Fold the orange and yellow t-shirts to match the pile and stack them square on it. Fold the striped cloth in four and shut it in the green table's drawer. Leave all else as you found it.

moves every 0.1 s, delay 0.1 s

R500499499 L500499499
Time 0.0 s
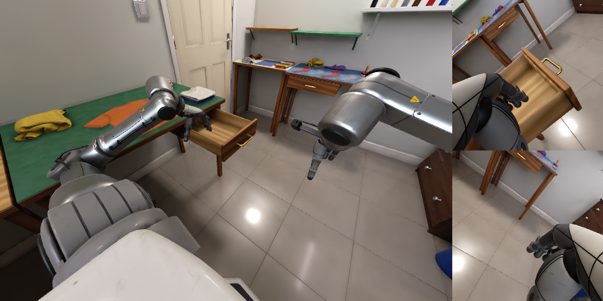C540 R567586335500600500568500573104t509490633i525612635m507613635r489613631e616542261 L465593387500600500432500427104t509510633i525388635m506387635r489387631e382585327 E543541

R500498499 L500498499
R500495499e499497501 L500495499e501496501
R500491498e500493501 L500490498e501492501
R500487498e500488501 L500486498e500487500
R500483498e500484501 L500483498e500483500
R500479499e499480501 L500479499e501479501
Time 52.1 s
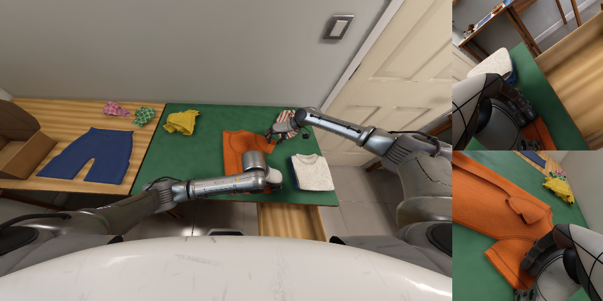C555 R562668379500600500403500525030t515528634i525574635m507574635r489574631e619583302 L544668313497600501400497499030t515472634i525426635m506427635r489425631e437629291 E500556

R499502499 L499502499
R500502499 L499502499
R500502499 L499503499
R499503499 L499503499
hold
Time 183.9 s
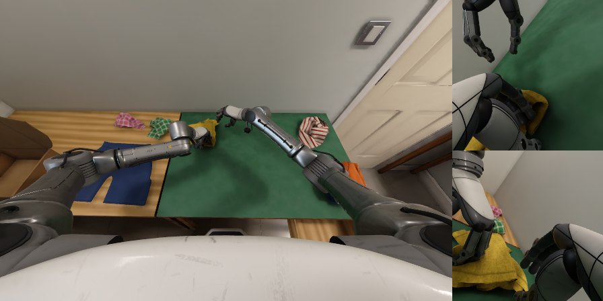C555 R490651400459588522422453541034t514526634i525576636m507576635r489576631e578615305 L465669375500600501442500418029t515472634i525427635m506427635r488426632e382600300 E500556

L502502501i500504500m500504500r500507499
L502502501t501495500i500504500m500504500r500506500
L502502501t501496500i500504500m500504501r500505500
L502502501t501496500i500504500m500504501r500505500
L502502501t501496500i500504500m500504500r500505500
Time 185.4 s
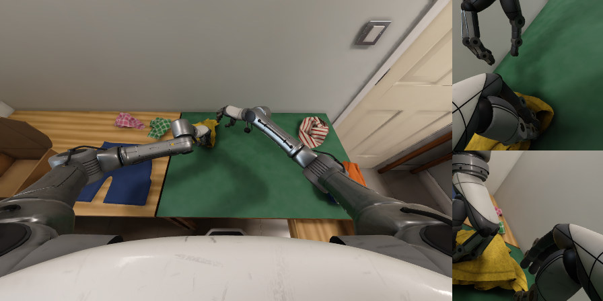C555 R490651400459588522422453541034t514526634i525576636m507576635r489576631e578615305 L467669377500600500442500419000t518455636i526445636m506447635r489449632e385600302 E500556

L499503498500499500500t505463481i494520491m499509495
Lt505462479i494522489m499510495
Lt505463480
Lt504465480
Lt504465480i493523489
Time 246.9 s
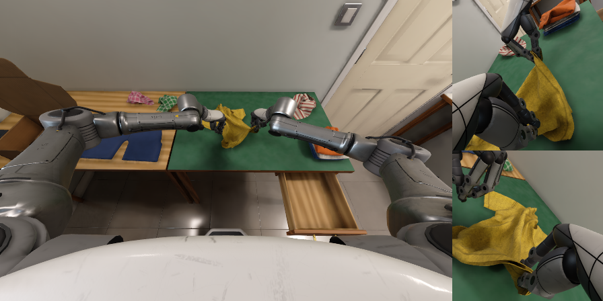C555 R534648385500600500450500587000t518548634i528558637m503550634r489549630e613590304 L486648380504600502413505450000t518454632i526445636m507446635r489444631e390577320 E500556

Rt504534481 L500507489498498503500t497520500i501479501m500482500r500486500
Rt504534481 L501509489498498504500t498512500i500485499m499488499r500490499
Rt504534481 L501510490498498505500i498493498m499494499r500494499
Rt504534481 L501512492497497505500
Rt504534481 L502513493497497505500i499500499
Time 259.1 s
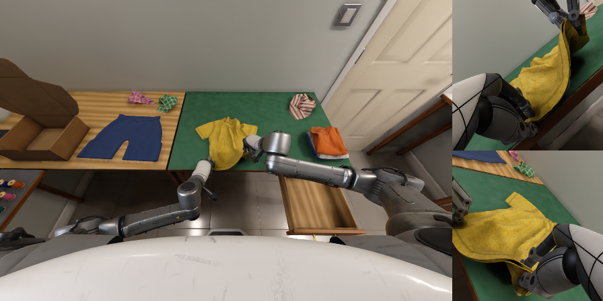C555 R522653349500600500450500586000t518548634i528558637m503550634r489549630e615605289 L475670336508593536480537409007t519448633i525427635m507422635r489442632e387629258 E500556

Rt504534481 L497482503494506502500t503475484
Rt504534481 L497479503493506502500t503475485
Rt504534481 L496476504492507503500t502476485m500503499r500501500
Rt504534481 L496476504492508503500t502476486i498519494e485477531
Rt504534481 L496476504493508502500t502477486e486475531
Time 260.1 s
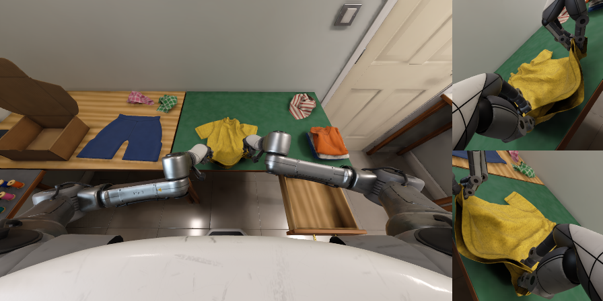C555 R522653349500600500450500587000t518548634i528558637m503550634r489549630e615605288 L472652339506599513459514410000t520440630i524428635m506431633r489430631e376612279 E500556

Rt504534481 L500499499t502477486i498520494
Rt504534481 Lt502477486
Rt504534481 Lt502477485
Rt504534481 Lt502477485m500503499
Rt504534481 Lt502477485
R500494498t504534481 L498494500500501500500t502477485
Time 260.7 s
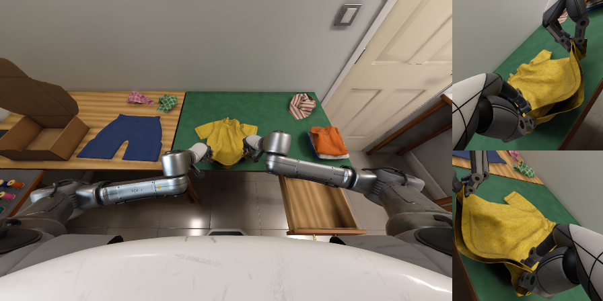C555 R522653349500600500450500586000t518548634i528558637m503550634r489549630e615605288 L472651339506599512459513410000t520440630i524428635m506432633r489430631e375611280 E500556

R501486498500499500500t504534481 L496487501499502501500t502477485
R501480498t504534481 L494481502499503501500t502477485
R501476498500499500500t504534481 L494478503498503501500t502477485
R501474497500498500500t504534481 L493475504498503501500t502477485
R501472497t504534481 L493473504498504502500t502477485e490473518
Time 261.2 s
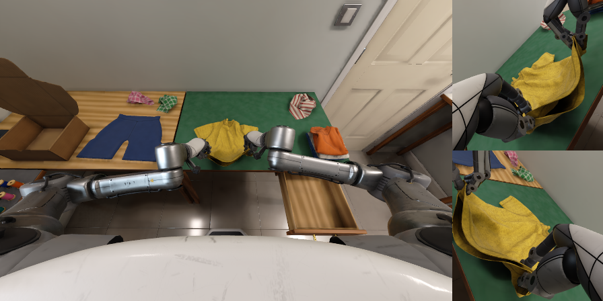C555 R522645348500600500449500586000t518548634i528558637m503550634r489549630e616602290 L470644340505599510455511411000t521440630i524428635m506432633r489430631e372606283 E500556

R501470498500498500500t504534481 L493471504497504502500t502477485
R501468498499498500500t504534481 L493469505497504502500t502477485
R501466499500498500500t504534481 L493467505497504502500t502477485
R501465498500498500500t504534481 L493466505497505502500t502477485
R502464498500498500500t504534481e505474514 L494465504496505501500t502477485
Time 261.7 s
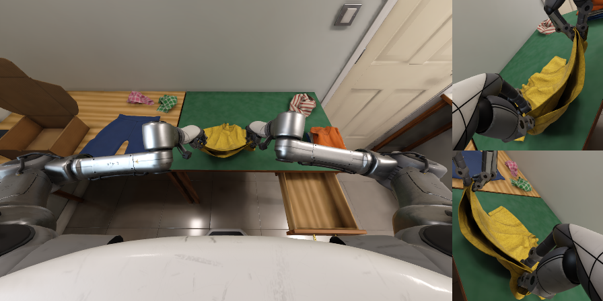C555 R523629348500600500446499584000t518548634i528558637m503550634r489549630e619594295 L466629343502600505448505415000t521440630i524428635m506432633r489430631e368591292 E500556

R501463499499497500500t504534481 L495464504496505501500t502477486
R501462499499497500500t504534481 L496463504497504502500t502477486
R501462499499497499500t504534481 L497463504498504502500t502477486
R502463500499497499500t504534481 L497463504498504502500t502477485r500501500e497463513
R501463501498497498500t504534481 L497463503498503502500t502477485i498521493
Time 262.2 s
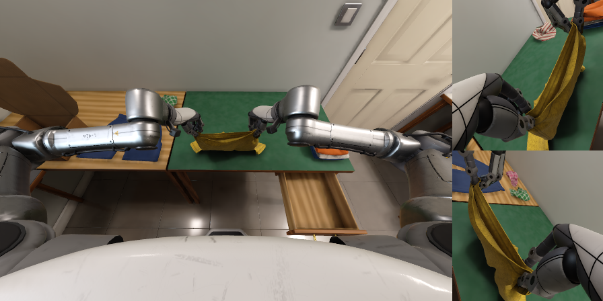C555 R524611347500600499442501581000t518548634i528558637m503550634r489549630e622580301 L464611345500600500442500419000t521439630i524427635m506432633r489430631e364574299 E500556

R501463501498497499500t504534481 L498463503498503501500t502477485
R501464502498497499500t504534481 L498464503498503501500t502477486
R501466502498497499500t504534481 L498465503498503501500t502477486
R501466503498497498500t504534481 L499466503498503501500t502477486
R501468503498497499500t504534481 L499468502499503501500t502477485
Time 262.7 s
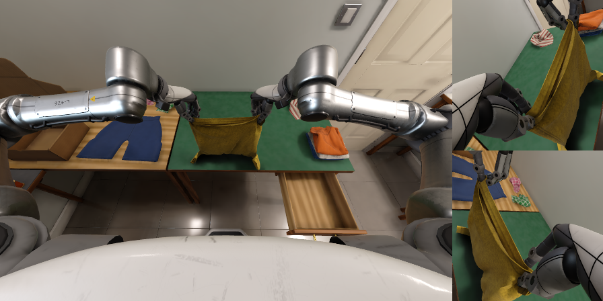C555 R524593349503600496438505578000t518548634i528558637m503550634r489549630e622566307 L462593347497600496437495422000t521439630i524427635m506432633r489431631e363557303 E500556

R501470503498497499500t504534481 L499469502499503501500t502477485
R502472503499498499500t504534481 L499472501499502501500t502477485
R502474502499498499500t504534481 L500473501499502501500t502477486
R501478502499498499500t504534481 L500477501499502501500t502477486
R501481502499498499500t504534481 L500479501499502501500t502477486
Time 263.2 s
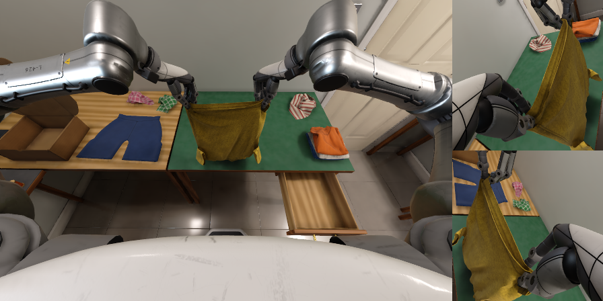C555 R525579350505600494434508575000t518548634i528558637m503550634r489549630e621554310 L462579348495600495434493425000t521439630i524427635m506432633r489431631e364546305 E500556

R500487501t504534481 L500487500t502477485
Rt504534481 L500494499t502477485
R500498499t504534481 Lt502477486
Rt504534481 L500499499t502477486
Rt504534481 Lt502477486
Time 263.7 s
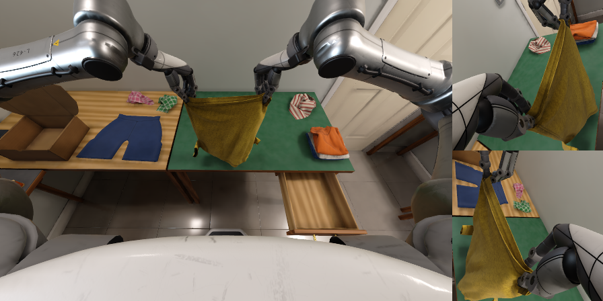C555 R525575351506600493433509574000t518548634i528558637m503550634r489549630e620550312 L462575348494600494433492426000t521439630i524427635m506431633r489431631e365542306 E500556

Rt504534481 Lt502477486m500504499
Rt504534481 Lt502477486
Rt504534481 Lt502477486
Rt504534481 Lt502477486i498522493
Rt504534481 Lt502477486
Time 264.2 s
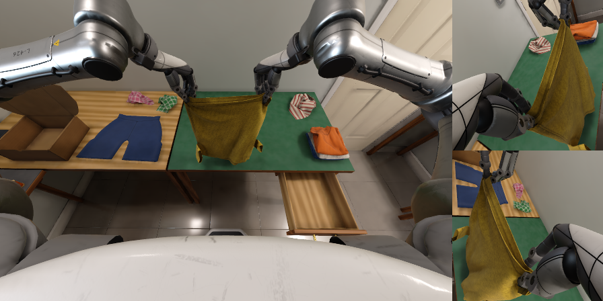C555 R525575351506600493433509574000t518548634i528558637m503550634r489549630e620550312 L462575349494600494433492426000t521439630i524427635m506432633r489431631e365542306 E500556

Rt504534481 Lt502476486
Rt504534481 Lt502476486
Rt504534481 Lt502476486
Rt504534481 Lt502476485r500501500
Rt504534481 Lt502476485i498523492
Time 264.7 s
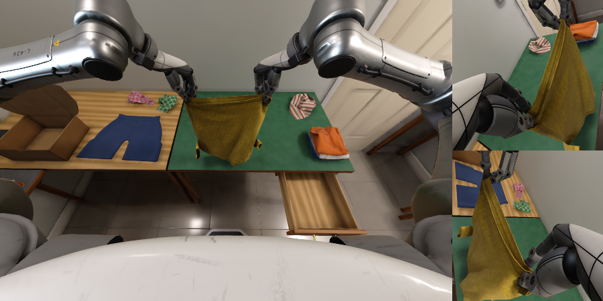C555 R525575351506600493433509574000t518548634i528558637m503550634r489549630e620550312 L462575349494600494433492426000t521438630i524426636m506431633r489431631e365542306 E500556

Rt504534481 Lt502476485
Rt504534481 Lt502476485
Rt504534481 Lt502476485
Rt504534481 Lt502476485 B492500500
Rt504534481 Lt502476485 B478500500
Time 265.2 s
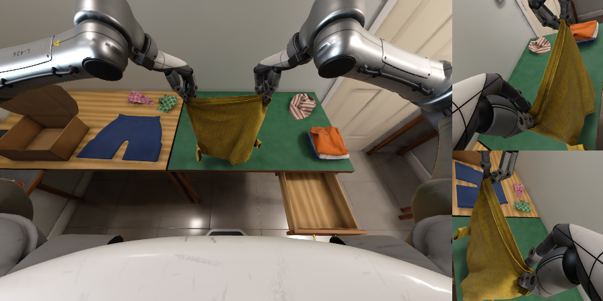C555 R525575351506600493433509574000t518548634i528558637m503550634r489549630e620550312 L462575349494600494433492426000t521438630i525426636m506431633r489432631e365542306 E500556

Rt504534481 Lt502476485 B461500500
Rt504534481 Lt502476485 B450500499
Rt504534481 Lt502476485 B445500499
Rt504534481 Lt502476485 B448500499
Rt504534481 Lt502476485 B458500500
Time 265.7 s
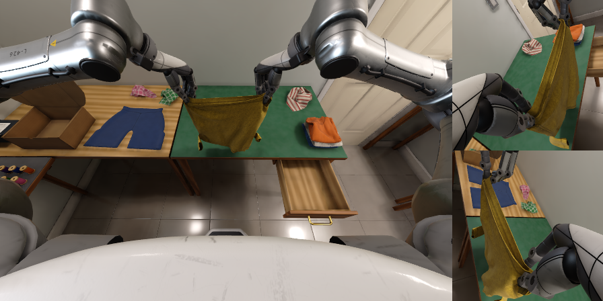C555 R525574351506600494433508574000t518548634i528558637m503550634r489549630e620550314 L462574348494600495433492426000t521438630i525426636m506431633r489432631e365542308 E500556

Rt504534481 Lt502476485 B473500500
Rt504534481 Lt502476485
Rt504534481 Lt502476485
Rt504534481 Lt502476485
Rt504534481 Lt502476485
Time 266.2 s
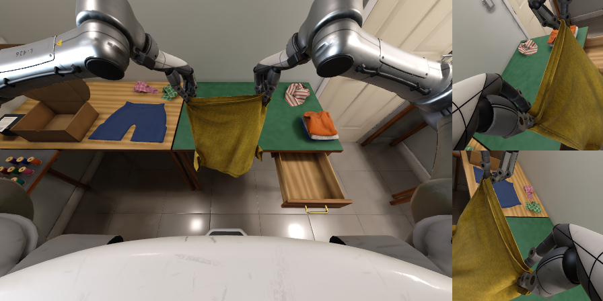C555 R525575352506600493433509574000t518548634i528558637m503550634r489549630e620551312 L462575349494600494433491426000t521438630i525426636m506431633r489432631e365543306 E500556

Rt504534481 Lt502476485
Rt504534481 Lt502476485
Rt504534481 Lt502476485
Rt504534481 Lt502476485
Rt504534481 Lt502476485
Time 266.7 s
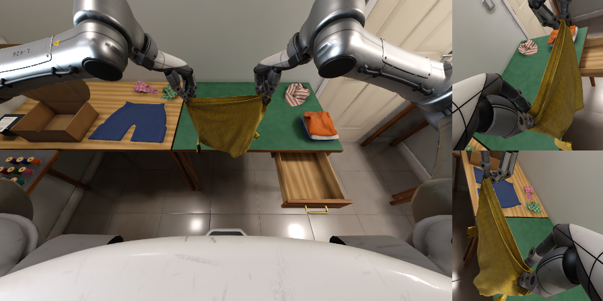C555 R525575351506600494433509574000t518548634i528558637m503550634r489549630e620550312 L462574349494600494433492426000t521438630i525426636m506431633r489432631e365542307 E500556

Rt504534481 Lt502476485
Rt504534481 Lt502476485
Rt504534481 Lt502476485
Rt504534481 Lt502476485
R500500499t504534481 L500500499t502476485
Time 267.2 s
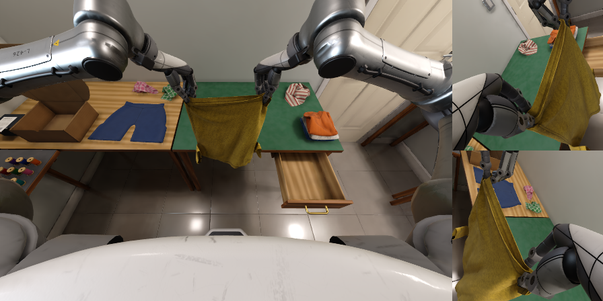C555 R525575351506600493433509574000t518548634i528558637m503550634r489549630e620550312 L462575348494600494433492426000t521438630i525426636m506431633r489432631e365542306 E500556

R500506499t504534481 L500506499t502476485
R500513498t504534481 L500513498t502476485
R500517497t504534481 L500518497501499500500t502476485
R500519497501501501500t504534481 L500519497t502476485
R500522497t504534481 L500521497501499499500t502476485
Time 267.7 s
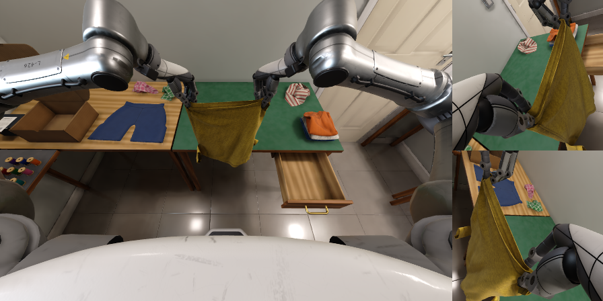C555 R525580351506600493434509574000t518548634i528558637m503550634r489549630e621553311 L462580348494600495434492426000t521438630i525426636m506431633r489432631e365545306 E500556

R500524498t504534481 L500523497t502476485
R500525498501501500500t504534481 L500526497t502476485
R500526498t504534481 L500527498500499500500t502476485
R500527498501501501500t504534481 L500528498501499499500t502476485
R500529498t504534481 L500529498501499499500t502476485
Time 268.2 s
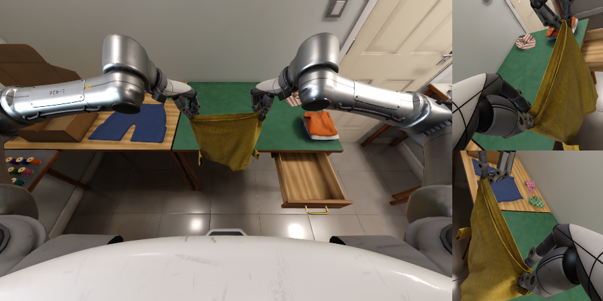C555 R525593351505600495435507575000t518548634i528558637m503550634r489549630e622562309 L462593348495600495435493425000t521438630i525426636m506431633r489432631e364554304 E500556

R501530498t504534481 L500530498501499499500t502476485
R501531499501501501500t504534481 L500531499501498500500t502476485
R500533499502501501500t504534481 L500533499501498500500t502476485
R500534499502502501500t504534481 L500535499501498499500t502476485
R500535500t504534481 L499536499502498499500t502476485
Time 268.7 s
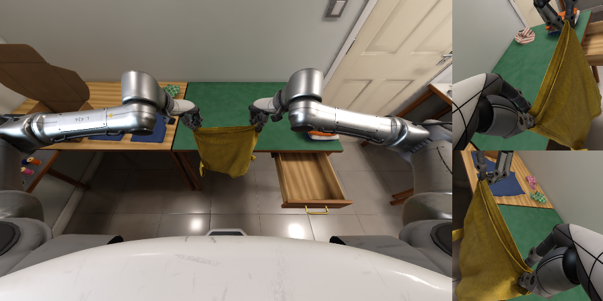C555 R525610351503600496436505576000t518548634i528558637m503550634r489549630e622574304 L462609348497600496436495423000t521438630i525426636m506431633r489432631e364566301 E500556

R501537500501502501500t504534481 L499537500502498499500t502476485
R500538501502502501500t504534481 L500538501502498499500t502476485
R501537502502502501500t504534481 L500538502502498499500t502476485
R500535503502502501500t504534481 L500536502502498499500t502476485
R501534503502503501500t504534481 L500534503502498499500t502476485
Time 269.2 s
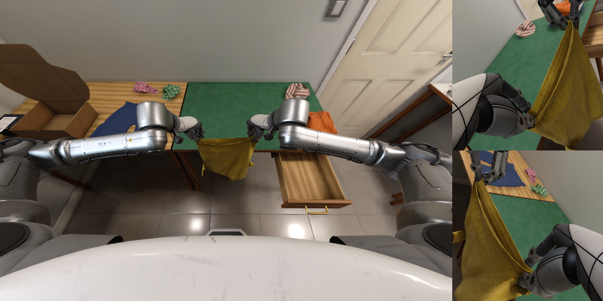C555 R525630352501600498439502579000t518548634i528558637m503550634r489549630e620590297 L462631349499600499439498420000t521438630i525426636m506431633r489432631e365584295 E500556

R501531504502503501500t504534481 L500531504502498499500t502476485e505520492
R501528506502502501500t504534481 L500529506502497499500t502476485e506517494
R500526513502502501500t504534481 L500526512502497499500t502476485e508516497
R500525519502502502500t504534481 L500525520502498499500t502476485
R500522526503502502500t504534481 L500522527502498498500t502476485
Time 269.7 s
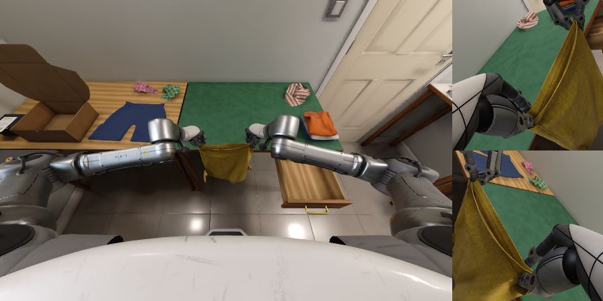C555 R525644357500600501442499581000t518548634i528558637m503550634r489549630e618598293 L462644354500600501443501418000t521438630i525426636m506431633r489432631e368592292 E500556

R501520531503502502500t504534481 L500520530502498498500t502476485
R501515533502502501500t504534481 L500516532503498498500t502476485
R500511532502502501500t504534481 L500512532503498499500t502476485
R500507530503502501500t504534481e488500513 L500507530502498499500t502476485
R500505527t504534481 L499504528502498499500t502476485
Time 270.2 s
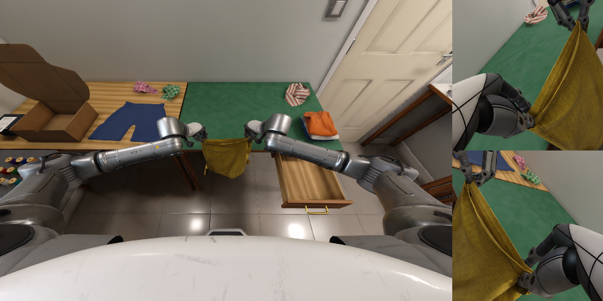C555 R525653372498600503445496583000t518548634i528558637m503550634r489549630e612602296 L462654369502600504445504416000t521438630i525426636m506431633r489432631e374597295 E500556

R501502527502501501500t504534481 L500502527t502476485
R500501526t504534481 L500502526502499499500t502476485
R500501525502501501500t504534481 L500501525t502476485
R501501524t504534481 L499502524t502476485
R500500523502501501500t504534481 L500501523502499500500t502476485
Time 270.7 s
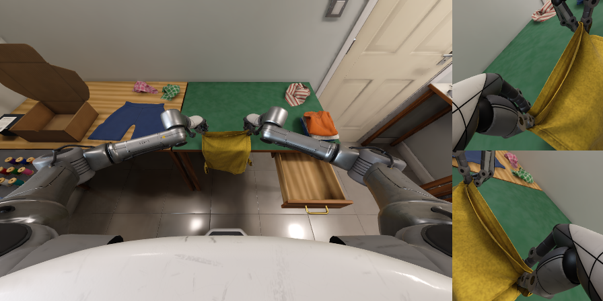C555 R525655386496600506446493584000t518548634i528558637m503550634r489549630e606600302 L462656383504600505447507416000t521438630i525426636m506431633r489432631e380597300 E500556

R500499521t504534481 L501500521t502476485
R500500519t504534481 L500499519t502476485e510495511
R500499516t504534481 L500498516501500499500t502476485e508494511
R500499510t504534481 L500499510t502476485e506497506
R501499503501501500500t504534481 Lt502476485e503500502
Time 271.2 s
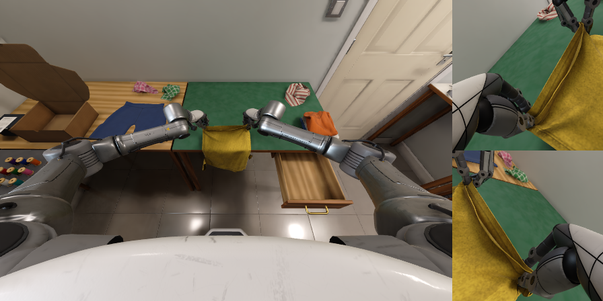C555 R525656396496600507446492584000t518548634i528558637m503550634r489549630e601599307 L462656393505600507447508415000t521438630i525426636m506431633r489432631e384595306 E500556

Rt504534481 Lt502476485
Rt504534481 Lt502476485
Rt504534481 Lt502476485
R500499499t504534481 Lt502476485
Rt504534481 L500499499t502476485
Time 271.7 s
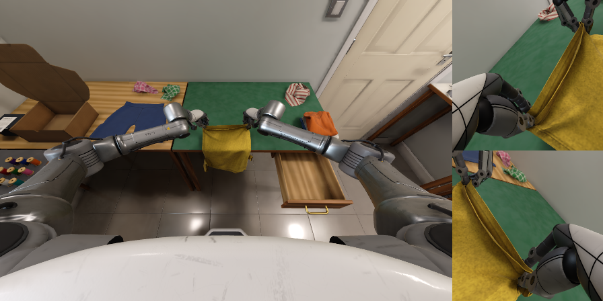C555 R525656397496600507447492584000t518548634i528558637m503550634r489549630e600599307 L462656394505600507447509415000t521438630i525426636m506431633r489432631e385595306 E500556

Rt504534481 Lt502476485
Rt504534481 Lt502476485
Rt504534481 Lt502476485
Rt504534481 Lt502476485
Rt504534481 Lt502476485
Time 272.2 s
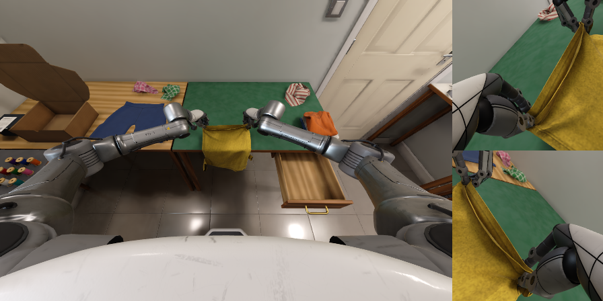C555 R525656397496600507447492584000t518548634i528558637m503550634r489549630e600599307 L462656394505600507447509415000t521438630i525426636m506431633r489432631e385595306 E500556

Rt504534481 Lt502476485
Rt504534481 Lt502476485
Rt504534481 Lt502476485
Rt504534481 Lt502476485
Rt504534481 Lt502476485
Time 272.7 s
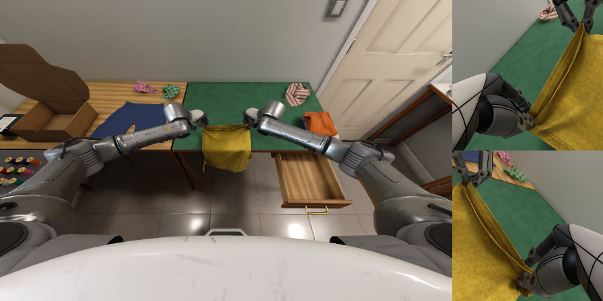C555 R525656397496600507447492584000t518548634i528558637m503550634r489549630e600599307 L462656394505600507447509415000t521438630i525426636m506431633r489432631e385595306 E500556

Rt504534481 Lt502476485
Rt504534481 Lt502476485
Rt504534481 Lt502476485
Rt504534481 Lt502476485
Rt504534481 Lt502476485
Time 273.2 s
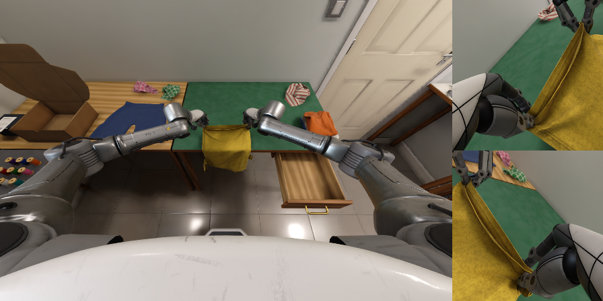C555 R525656397496600507447492584000t518548634i528558637m503550634r489549630e600599307 L462656394505600507447509415000t521438630i525426636m506431633r489432631e385595306 E500556

Rt504534481 Lt502476485
Rt504534481 Lt502476485
Rt504534481 Lt502476485
Rt504534481 Lt502476485
Rt504534481 Lt502476485
Rt504534481 Lt502476485
Rt504534481 Lt502476485
Rt504534481 Lt502476485
Rt504534481 Lt502476485
Rt504534481 Lt502476485
Rt504534481 Lt502476485
Rt504534481 Lt502476485
Rt504534481 Lt502476485 B501500500
Rt504534481 Lt502476485 B506500500
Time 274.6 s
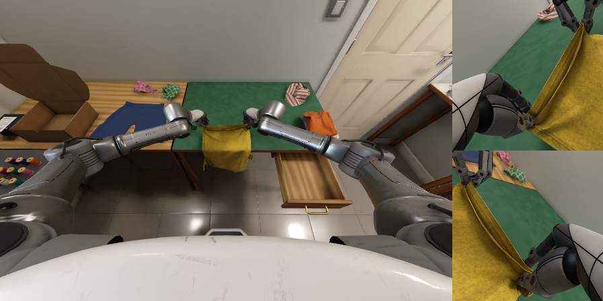C555 R525656397496600507447492584000t518548634i528558637m503550634r489549630e600599307 L462656394505600507447509415000t521438630i525426636m506431633r489432631e385595306 E500556

Rt504534481 Lt502476485 B514500500
Rt504534481 Lt502476485 B522500500
Rt504534481 Lt502476485 B528500500
Rt504534481 Lt502476485 B535500500
Rt504534481 Lt502476485 B541500500
